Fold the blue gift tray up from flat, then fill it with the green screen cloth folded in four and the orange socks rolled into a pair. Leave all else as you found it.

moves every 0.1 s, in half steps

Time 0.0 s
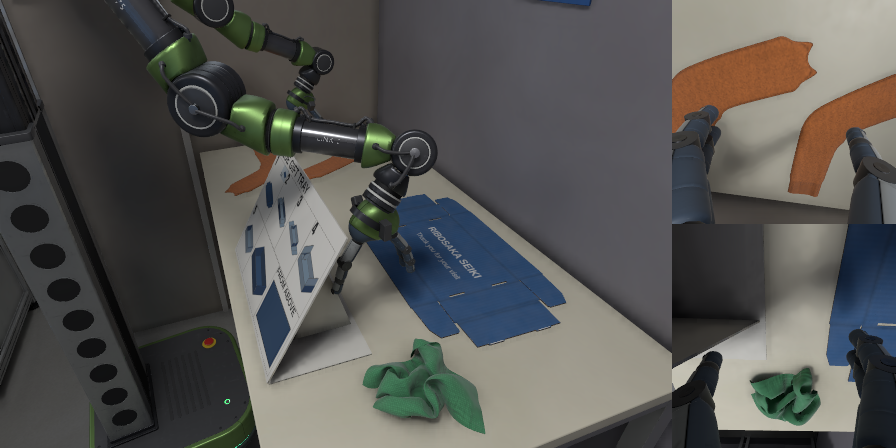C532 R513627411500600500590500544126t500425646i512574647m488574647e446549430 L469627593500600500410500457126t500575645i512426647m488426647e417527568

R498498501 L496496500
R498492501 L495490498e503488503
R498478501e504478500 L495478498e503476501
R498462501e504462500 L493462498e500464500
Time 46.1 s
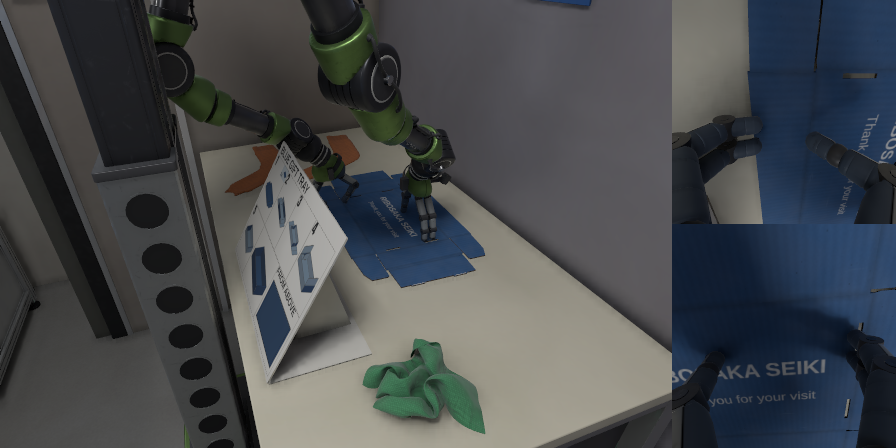C532 R547652496501600500530500405126t500428645i512572646m488573645e508542428 L495652520513599502597487520040t500529629i512472630m488472631e414546477

hold
hold
hold
hold
L500498500
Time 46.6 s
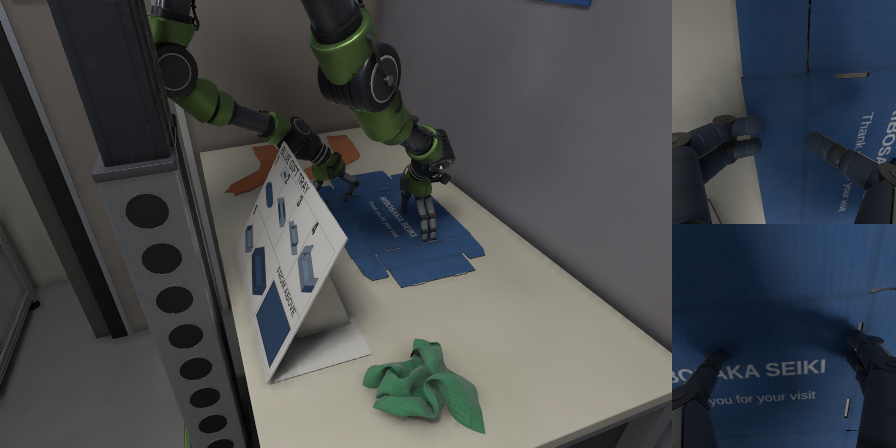C532 R547652496501600500530500405126t500428645i512572646m488572645e508542428 L495652520514599502598485517040t500529629i512472630m488472631e415546476

L506496501500500502500
L516494503499500504500
L536488506498502508500
L553484511499504512500
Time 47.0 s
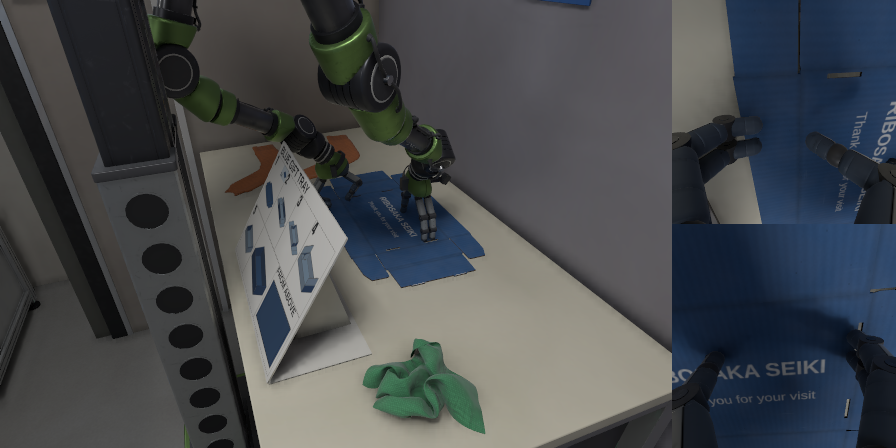C532 R547652496501600500530500405126t500428645i512571646m488572645e508542428 L498651521512599501598488516040t500529629i512472630m488472631e415547478

L562480515499506514500
L561480521499510514500
L548484526500522510500
L532488531499534506500
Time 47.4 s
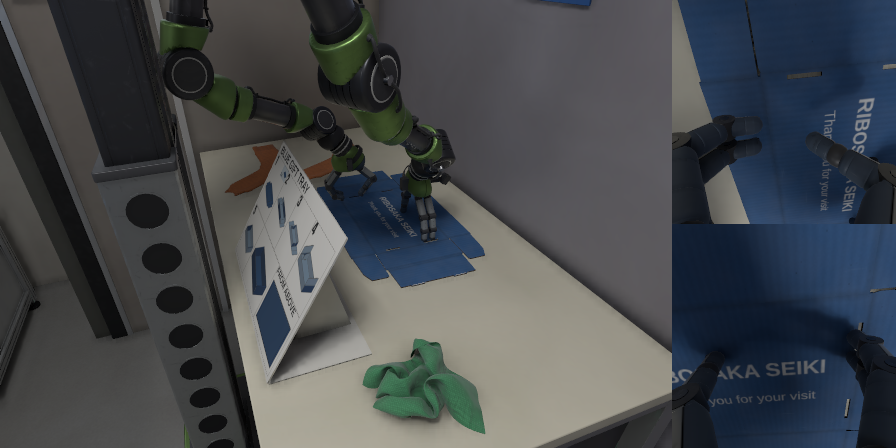C532 R547652496501600500530500405126t500428645i512571646m488572645e508542428 L506648524505600501599495509040t500529629i512472630m488472631e421550484

L521492535500544502500
L517494536498548498500
L514494538499550496500
L512494537499550496500
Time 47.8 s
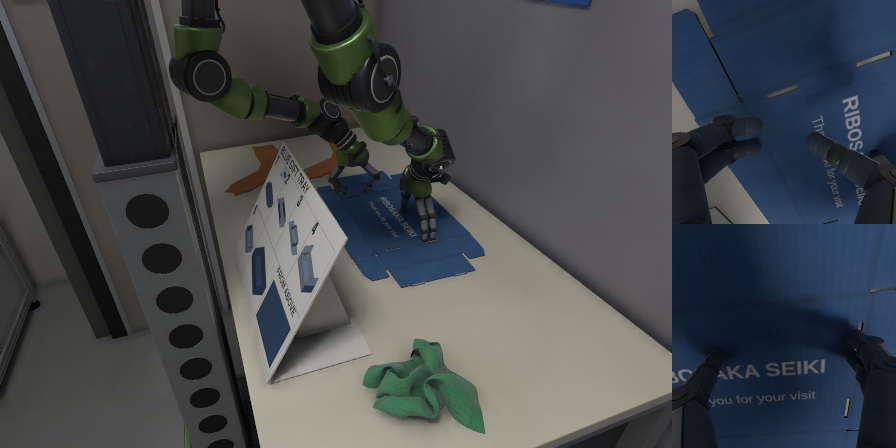C532 R547652496501600500531500405126t500428645i512571646m488572645e508542428 L509647530505600499599494484040t500529629i512472630m488472631e428552485

L510494539501550496500
L504496538498550498500
L496496536499550496500
L485498534497550495500
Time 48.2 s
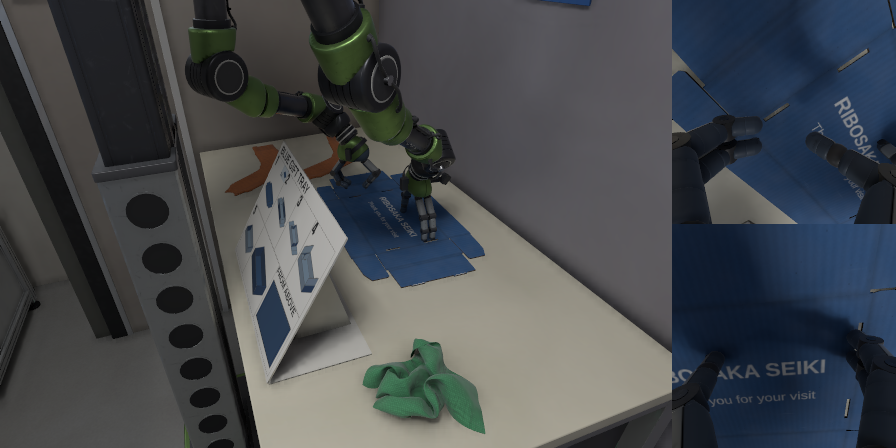C532 R547652496501600500531500405126t500428645i512571646m488572645e508542428 L510646536507600497591492458040t500529629i512472630m488472631e436553489

L475498531495550495500
L471500531493550494500
L469500532493550494500
L469500532493550494500
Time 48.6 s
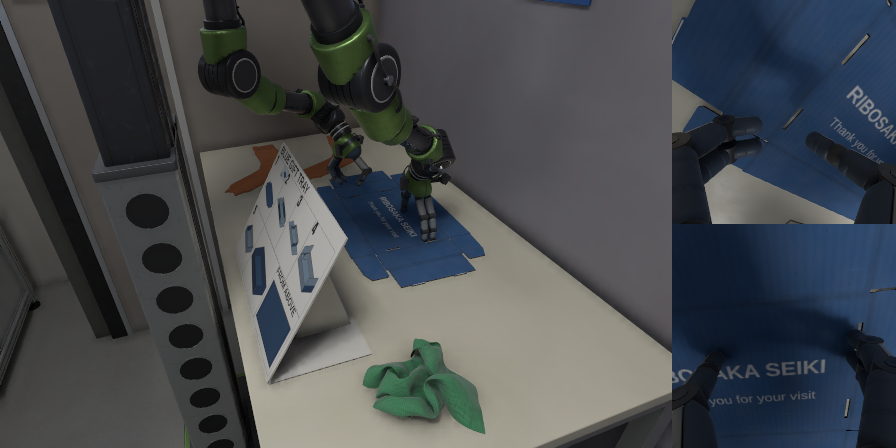C532 R547652496501600500531500405126t500428645i512571646m488572645e508542428 L505647541509599491576488436040t500529629i512472630m488472631e442554494

L467500532495550495500
L467500532495550495500
L461504531493550494500
L453508529491548494500
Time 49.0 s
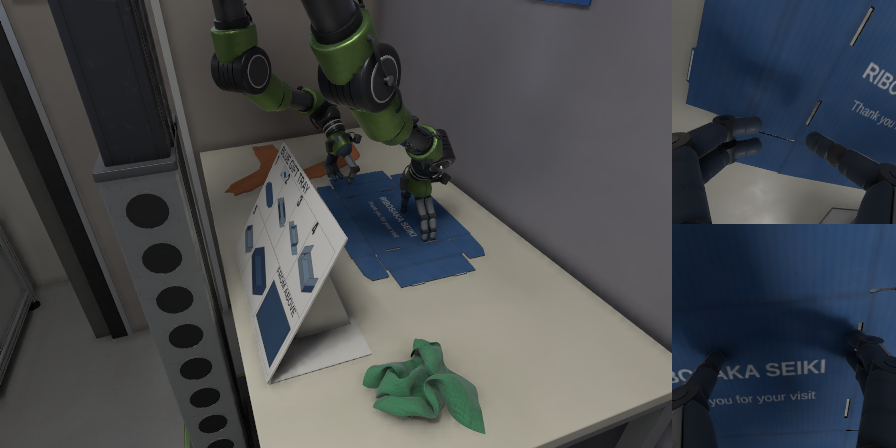C532 R547652496501600500531500405126t500428645i512571646m488572645e508542428 L501647545509599487558484420040t500529629i512472630m488472631e447554501

L443512529487544493500
L435516527487542493500
L433520525487538495500
L438522522489534496500
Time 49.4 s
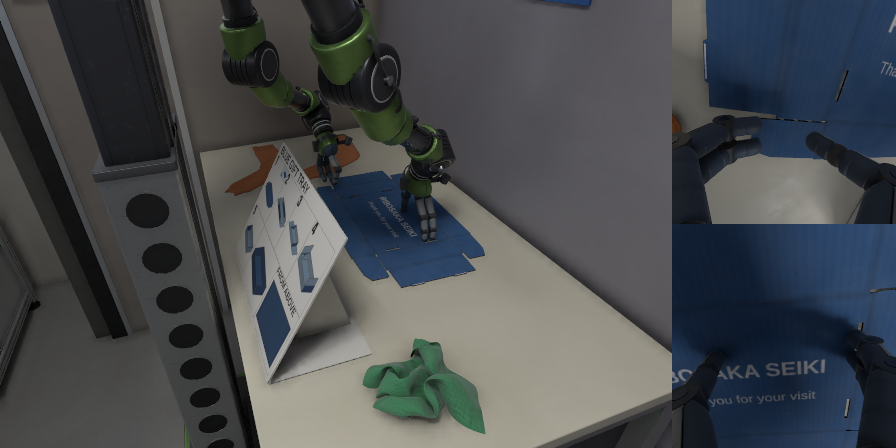C532 R547652496501600500531500405126t500428645i512571646m488573645e508542428 L490650550509597477535476410040t500529629i512472630m488472631e450553511

L456522513490524498500
L474520507
L489514502
L496508499
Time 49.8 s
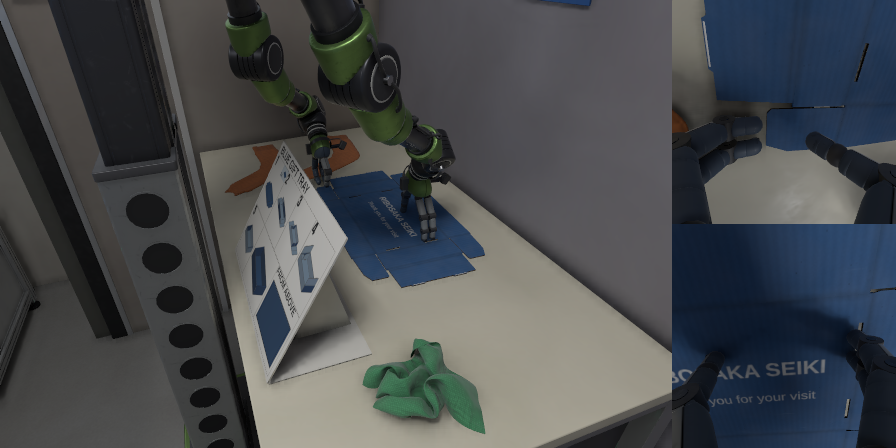C532 R547652496501600500531500405126t500428645i512571646m488573645e508542428 L486653552508596473528472408040t500529629i512472630m488472631e452551519

hold
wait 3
L502500498
L502502498
L502504498
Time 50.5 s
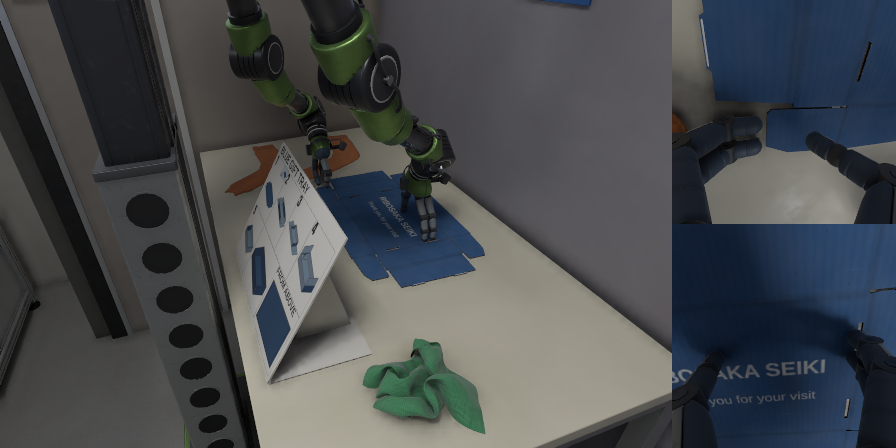C532 R547652496501600500531500405126t500428645i512571646m488572645e508542428 L486653551507596473528472408040t500529629i512472630m488472631e453551519

L501504496
L501504496
L501502494
L501502494
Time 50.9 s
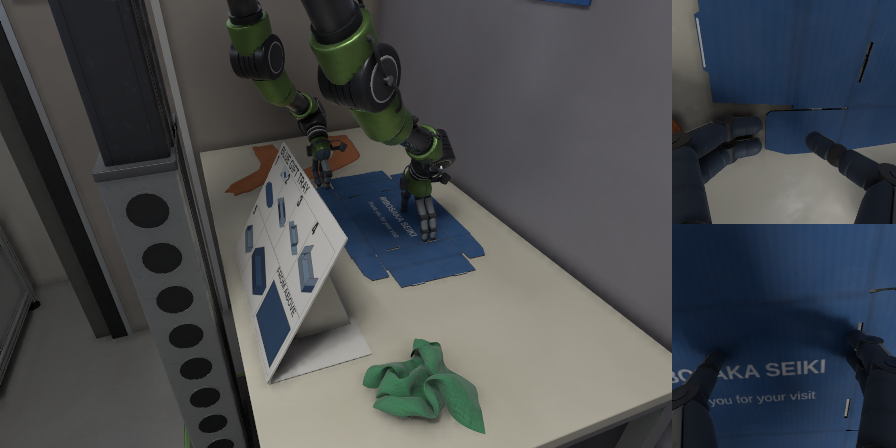C532 R547652496501600500531500405126t500428645i512571646m488572645e508542428 L486654551507596473528472408040t500529629i512472630m488472631e453551520

L501502494
L501502494
L501500494
L502500492
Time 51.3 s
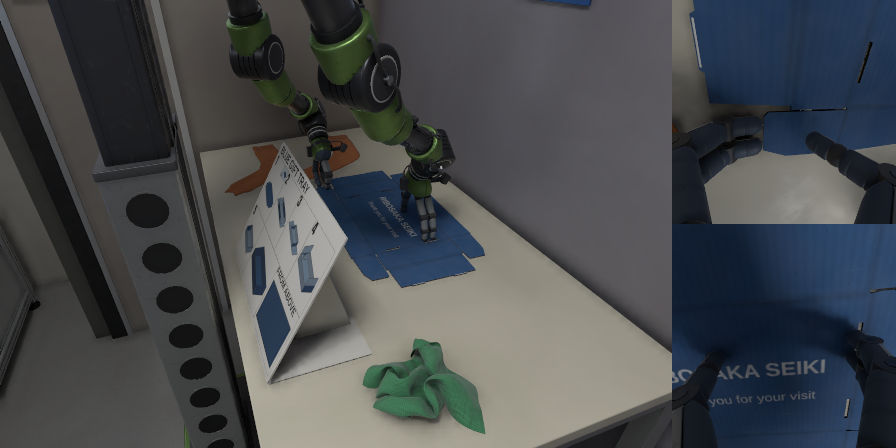C532 R547652496501600500531500405126t500428645i512571646m488572645e508542428 L486654551507596473528472408039t500529629i512472630m488472630e453551519

L502500492m500499500
L502502492
hold
L501500494i500499501
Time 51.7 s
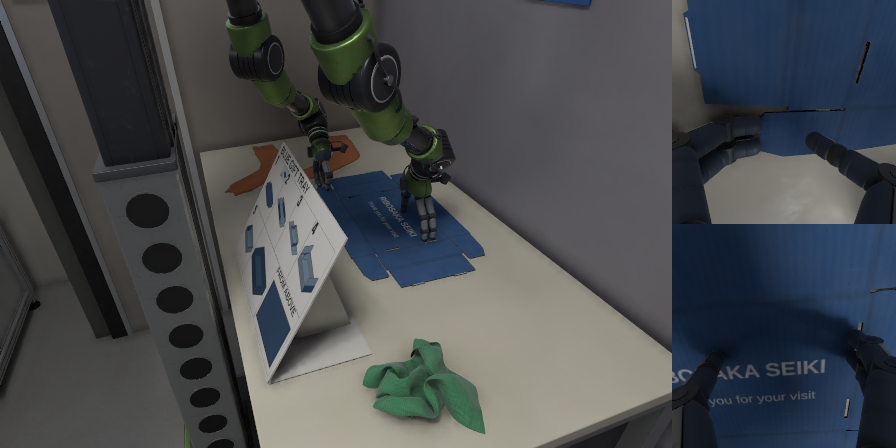C532 R547652496501600500531500405126t500428645i512571646m488572645e508542428 L487654550507596474528473408040t500529629i512472630m488472630e453551518

L500500492
hold
L499500494
hold
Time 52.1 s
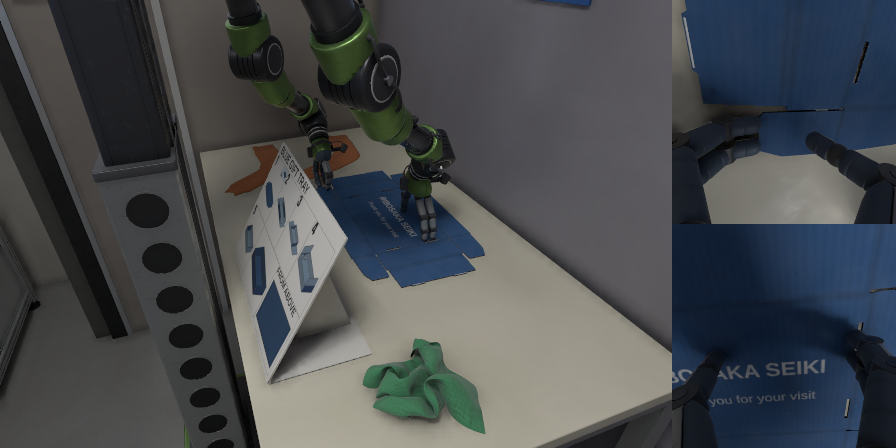C532 R547652496501600500531500405126t500428645i512571646m488573645e508542428 L487654550507596474528473408041t500529629i512471630m488471630e453551518

hold
L499500494m500501501
L502500492
hold
L502502490
Li500501500
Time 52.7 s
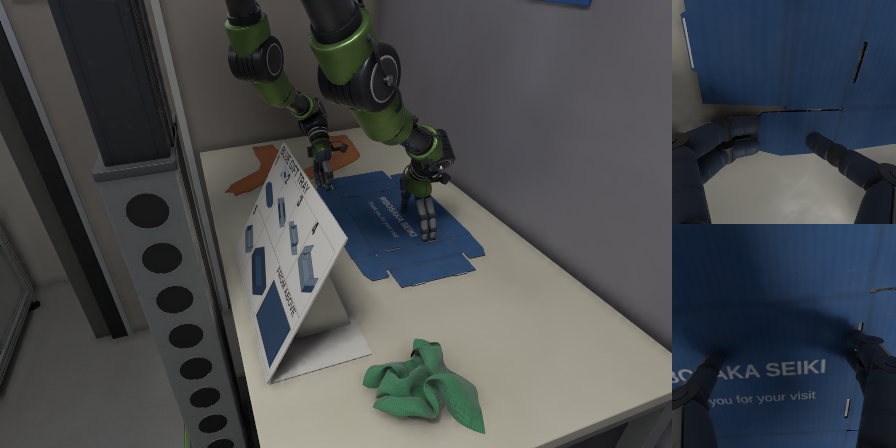C532 R547652496501600500531500405126t500428645i512572646m488573645e508542428 L487654549507596474528473408041t500529629i512471631m488471631e453552517

Li500502500m500502500
L500502492
L500502492i500503500
L500500490m500503499
L500500490500500500500
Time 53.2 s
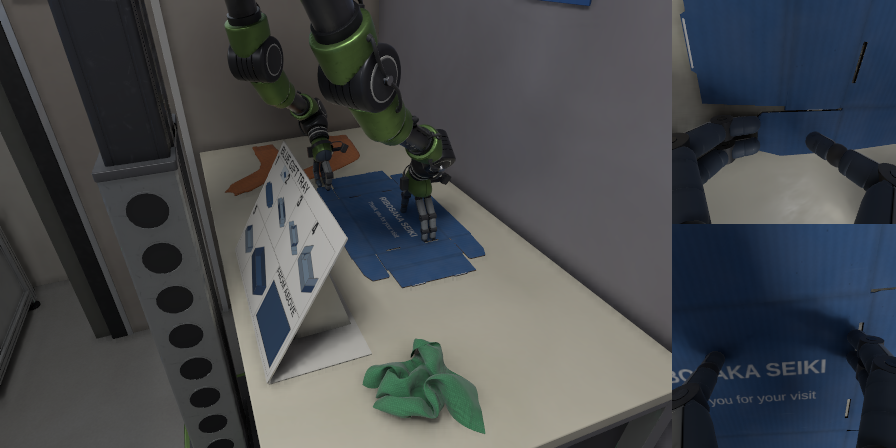C532 R547652496501600500531500405126t500428645i512572646m488573645e508542428 L487654549507596474528473408042t500529629i512470631m488470631e452552517

Li500504500
Lm500504499
L502498492i500505499
L502498492500500500500m500505499
L502496490
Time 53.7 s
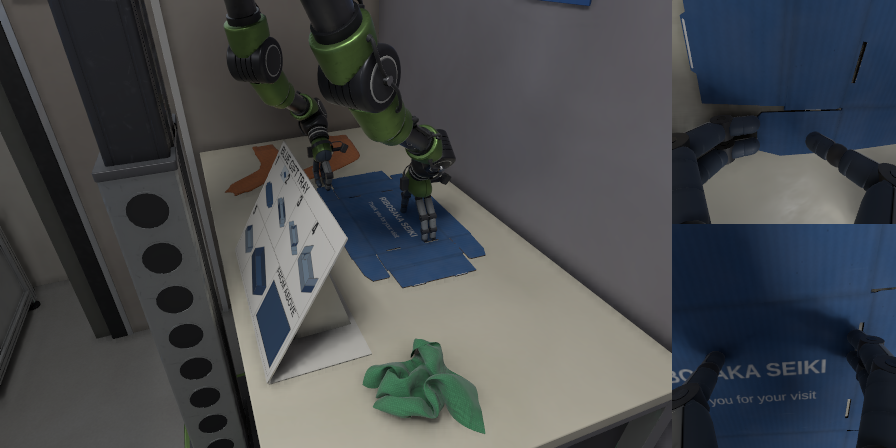C532 R547652496501600500531500405126t500428645i512572646m488573645e508542428 L487654549507596475528474408042t500529629i512470631m488470631e452552516

L502496492502500500500i500506498
L502494492m500506498
L502494490504502501500
L502492490504502501500i500507498
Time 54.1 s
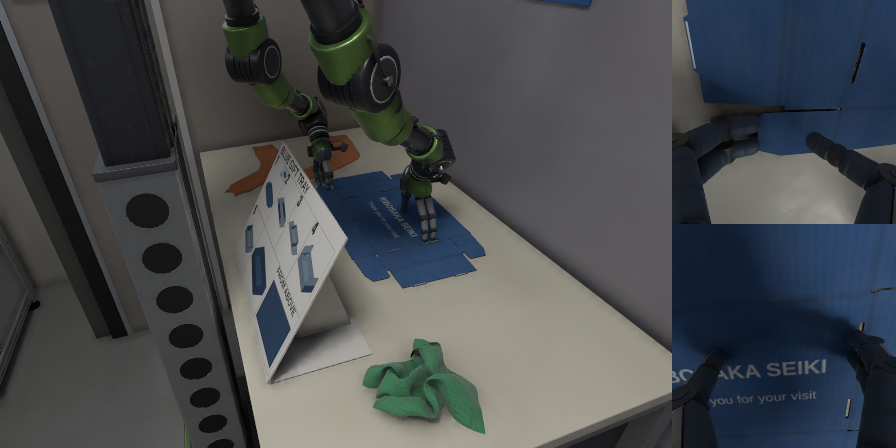C532 R547652496501600500531500405126t500428645i512572646m488573645e508542428 L487653549507597476528475407041t500529629i512470631m488471631e451552514

L502490490504502501500m500506498
L502488490504500501500m500507498
L502488490506500501500i500507498
L502490490
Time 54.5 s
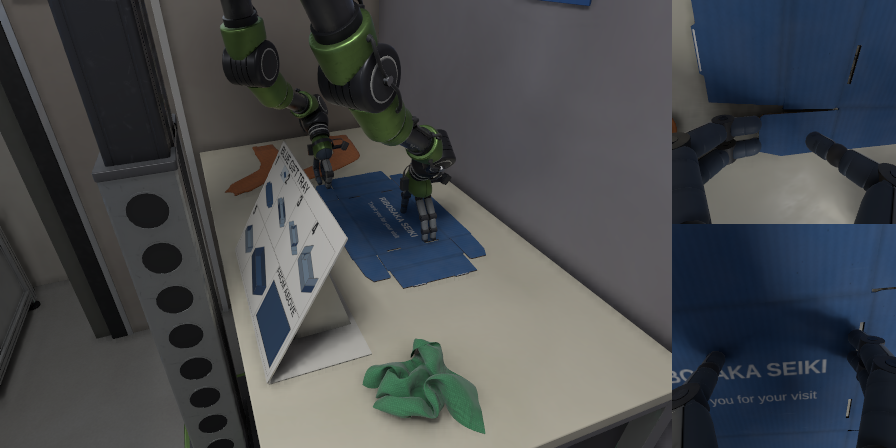C532 R547652495501600500531500405126t500429645i512572646m488573645e508542428 L487651548506598479528478407040t500529629i512471631m488472630e450553511

hold
Lm500503499
Li500507498m500497501
Lm500496501
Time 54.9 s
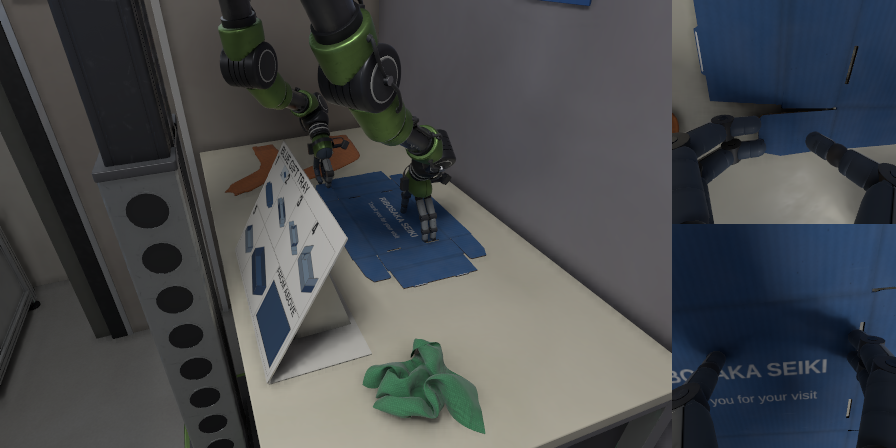C532 R547652495501600500531500405126t500429645i512573646m488573645e508542428 L487651548506598480528480406038t500529629i512471631m488476629e450553509

Lm500496501
hold
hold
L500496492502500502500i500508498
L500494492503500503500
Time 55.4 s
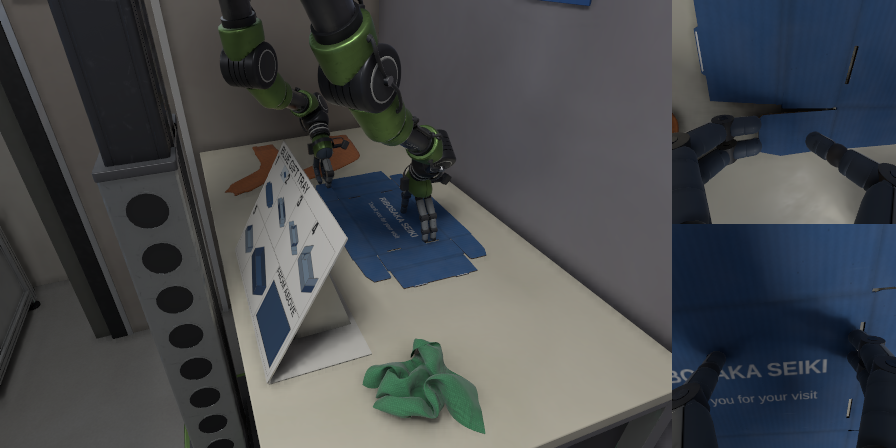C532 R547652495501600500531500405126t500429645i512573646m488574645e508542427 L487651548506598481529480406040t500529629i512471631m488472630e450553509

L502490490507502504500
L502486490509502504500
L502482488512502502500
L502480488513500505500i500501499
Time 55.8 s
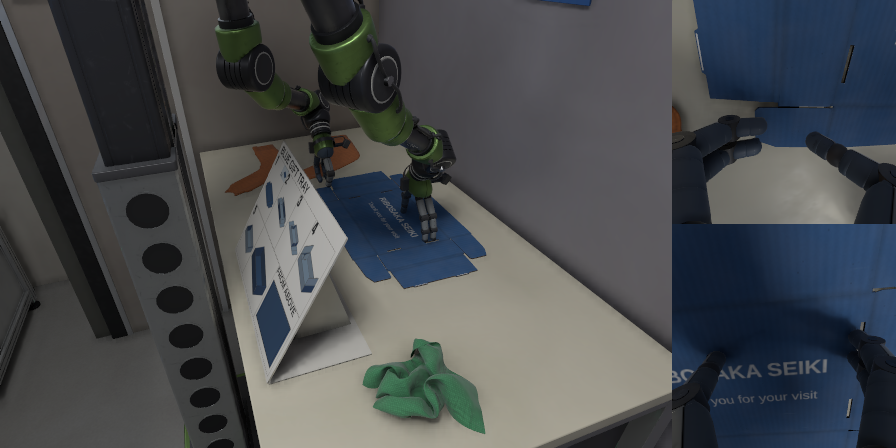C532 R547652495500600500531500405126t500429645i512573646m488574645e508542428 L488649547504599485528484405037t500529629i512478629m488472630e448554505

L502478488516500503500i500495501
L503480484515500505500
L504480482515500505500
L504482480515500505500i500498501
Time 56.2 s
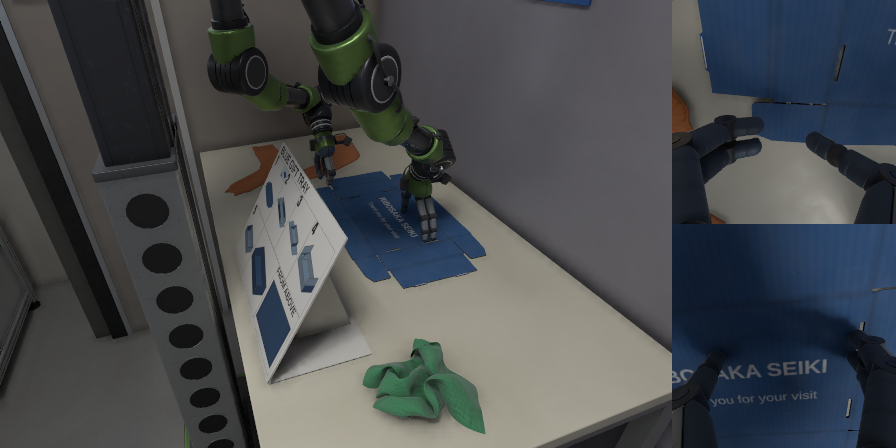C532 R547652495501600500531500405126t500429645i512573646m488573645e508542428 L488646545501600493529493404039t500529629i512473630m488472630e445554498

L505484478516500503500
L507484479516500503500
L507484479515500505500
L507484477515500505500
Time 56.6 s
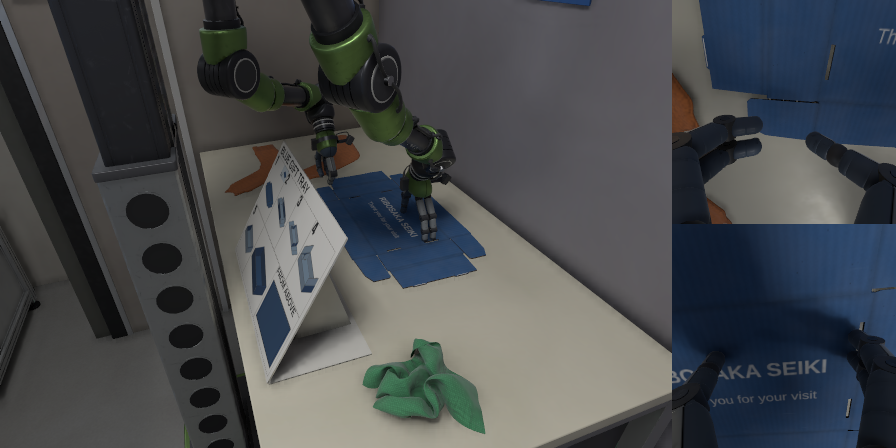C532 R547652495501600500531500405126t500428645i512572646m488573645e508542428 L489643542499600501529502404039t500529629i512473631m488472630e441554492

L507486477515500505500
L507486475514500503500
L507488477514500503500
L507488477516500503500
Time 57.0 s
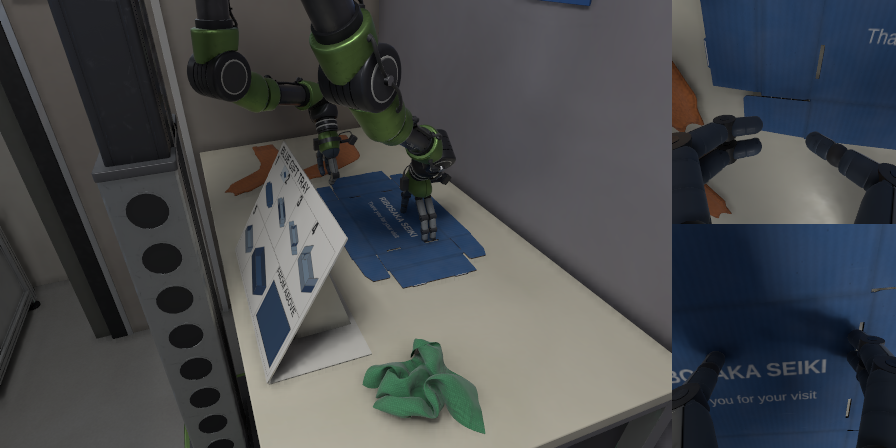C532 R547652495501600500531500405126t500428645i512572646m488573645e508542428 L490641540496600508529509405039t500529629i512473631m488472630e437553488

L507488475515500505500
L507488477515500505500
L507488477515500505500
L507490477515500505500
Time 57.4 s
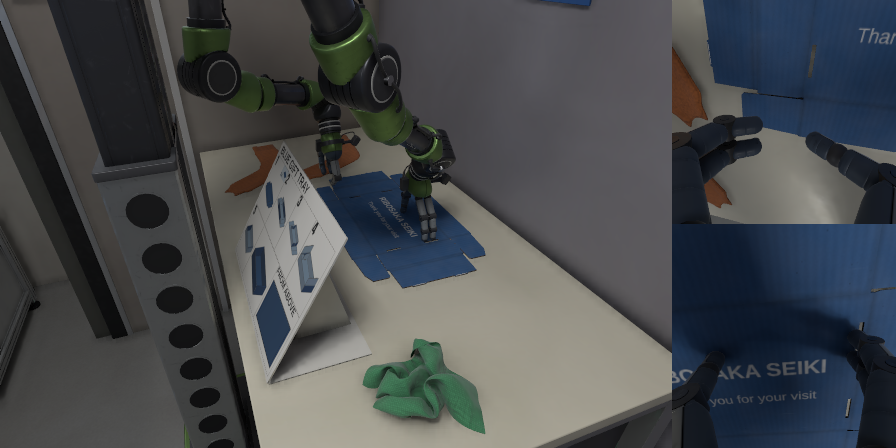C532 R547652495501600500531500405126t500428645i512572646m488573645e508542428 L491639536493598517528519406039t500529629i512473631m488472630e432552486

L507492475516500503500
L507494475516500503500
L508494473516500503500
L508494473515500505500
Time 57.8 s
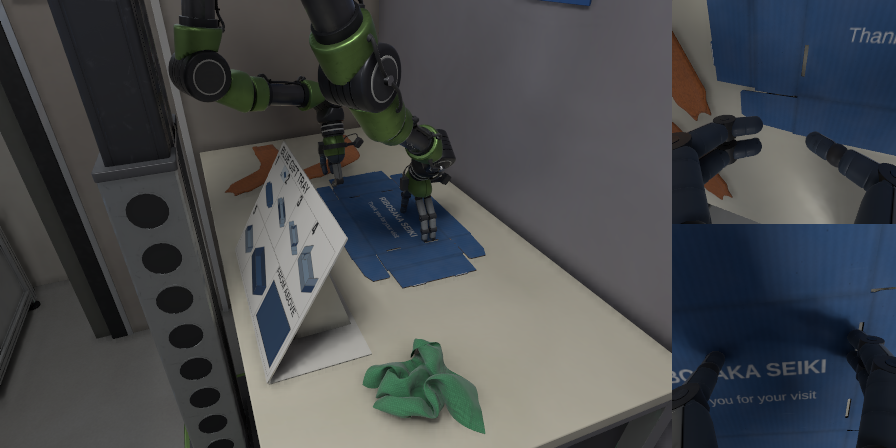C532 R547652495501600500531500405126t500428645i512572646m488573645e508542428 L492639533491597525528526408039t500529629i512473631m488472630e428552485

L507494475515500505500
L504492480513500505500
L503494486
L502494490506500501500
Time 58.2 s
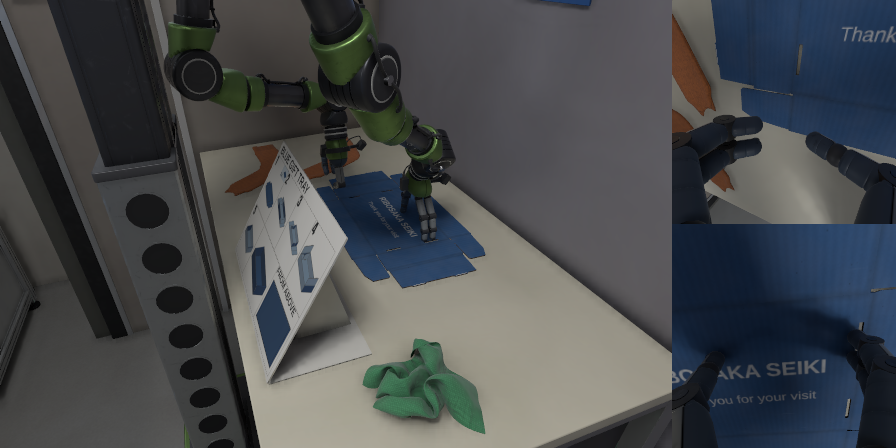C532 R547652495501600500531500405126t500428645i512572646m488573645e508542428 L493637529488594533527535410039t500529629i512473631m488472630e424551486

hold
hold
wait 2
R494512491
R494512489 B500501500
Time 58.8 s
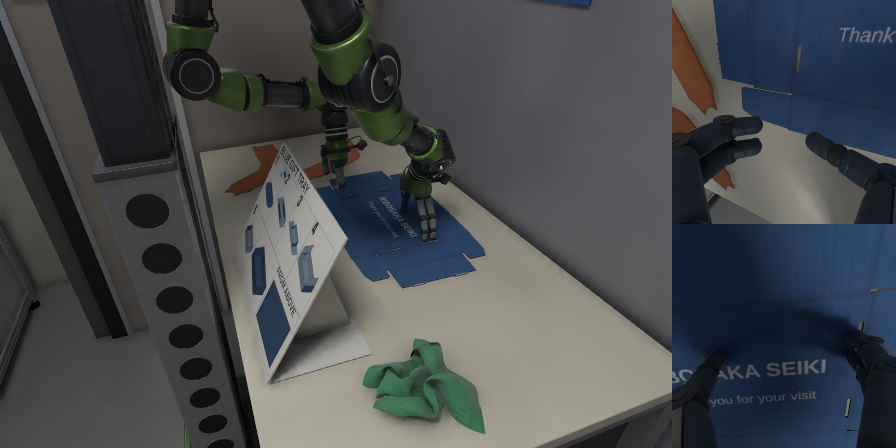C532 R547652496501600500531500405126t500428645i512572646m488573645e508542428 L493637529488593534527536411039t500529629i512473631m488472630e424551486

R495512485 B500503500
R496512481 B500505500
R499512477 B500507500
R499512475 B500508500
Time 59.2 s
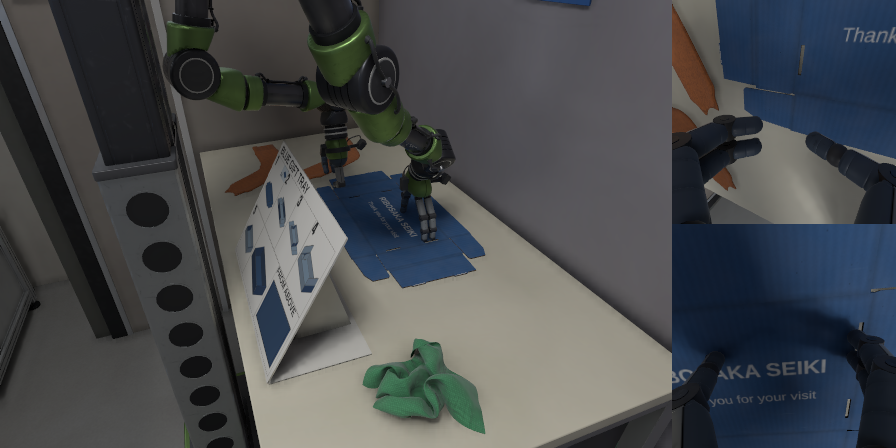C532 R547652496501600500531500405126t500428645i512572646m488573645e507543428 L493637530488593534527536411039t500529629i512473631m488472630e423551488

R500512471 B500509500
R500512469 B500510500
R503512466 B500512500
R504512462 B500513500
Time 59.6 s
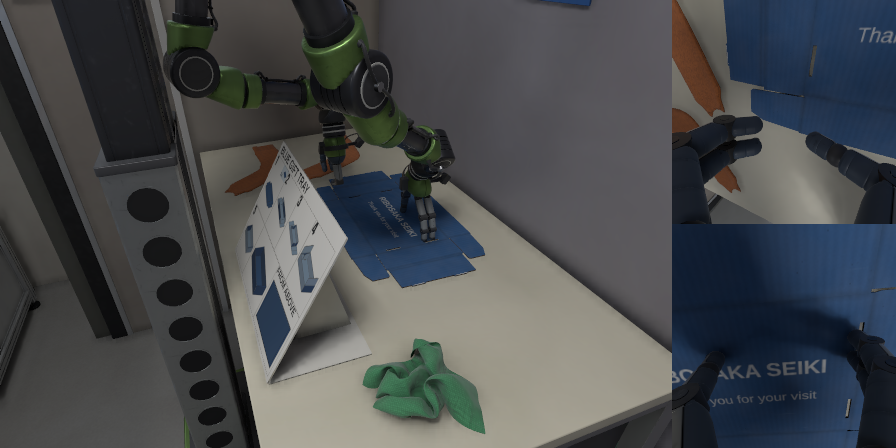C532 R547652496501600500531500405126t500428645i512572646m488573645e505544429 L492637534488593534527536411039t500529629i512473631m488472630e422551492

R504512460 B500514500
R505512458 B500515500
R505512456 B500516500
R508512455 B500517500
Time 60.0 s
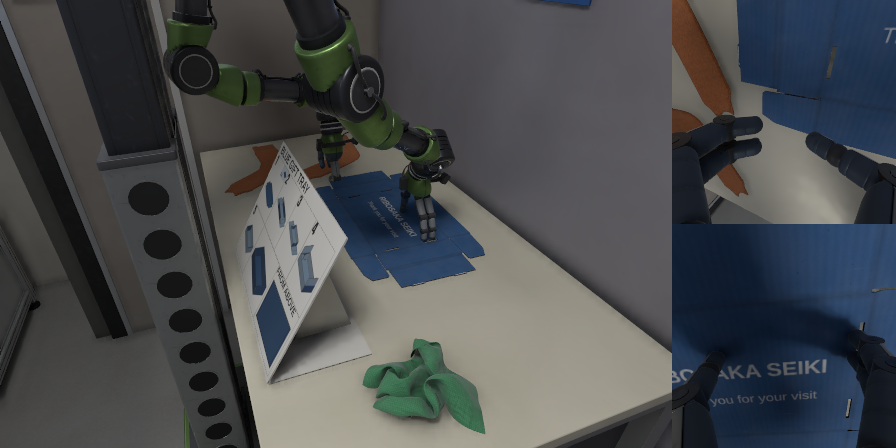C532 R546652496500600500531500405126t500428645i512573646m488573645e501546430 L490637540488593534527536411039t500529629i512473631m488472630e420551498

R508512455 B500517500
R508512453 B499517500
R508512453 B499518500
R506512452 B500518500
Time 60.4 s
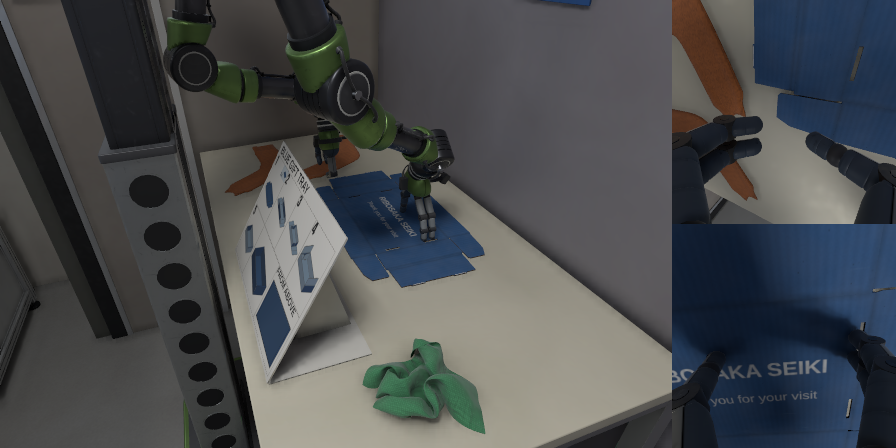C532 R546652496501600500531500405126t500429645i512573646m488574645e497548433 L488637547488593534527536411039t500529629i512473631m488472630e418551505

R506512452 B500518500
R506512454 B500517500
R508512455 B500517500
R506512454 B500516500
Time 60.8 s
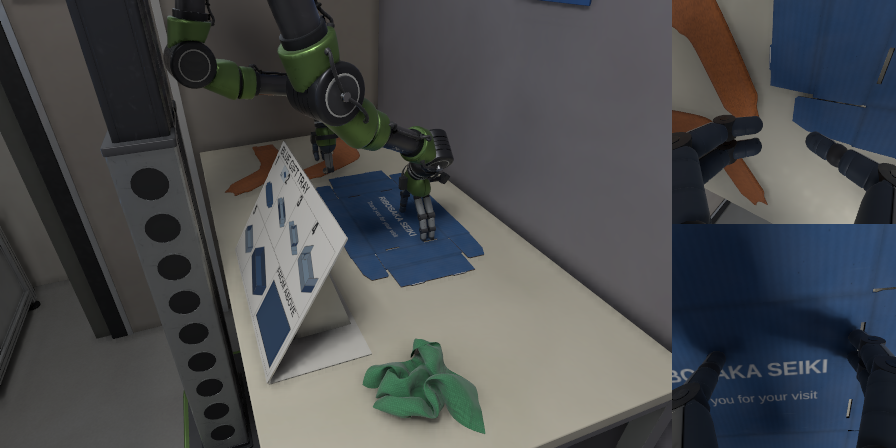C532 R546652497500600500531500405126t500429645i512573646m488574645e494549436 L485637554488593534527536411039t500529629i512473631m488472630e415551511

R507512457 B500515500
R507512458 B500515500
R504512460 B500514500
R504512462 B500513500
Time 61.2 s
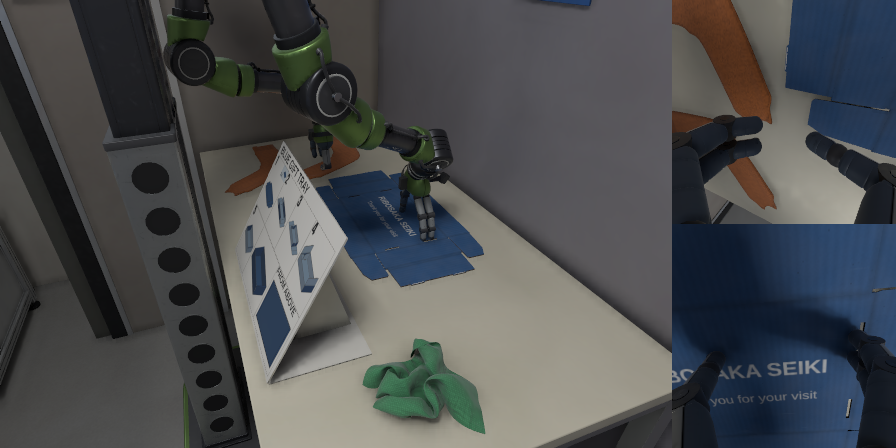C532 R546652497500600500531500405126t500429645i512573646m488573645e491550439 L483637560488593534527536411039t500529629i512473631m488472630e414551517

R503512466 B500511500
R503512468 B500510500
R502512470 B500509500
R501512474 B500507500
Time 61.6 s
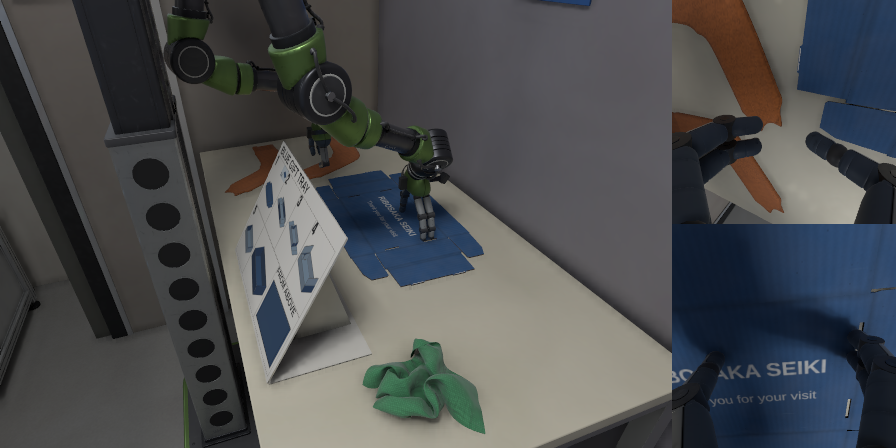C532 R546652497501600500531500405126t500428645i512572646m488573645e489550441 L482637563488593534527536411039t500529629i512473631m488472630e412551521

R501512478 B500506500
R498512481 B500504500
R497512485
B500501500
